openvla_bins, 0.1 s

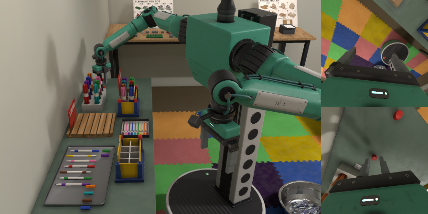R -364 -157 1973, 0 88 48, 68 -35 65, 30. L 154 134 860, 0 88 48, -44 -43 79, 110. Base. Camera 850, 0 -88 -48

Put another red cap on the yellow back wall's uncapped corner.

128 132 130 128 128 128 70 128 128 128 128 128 128 255 128 128 128
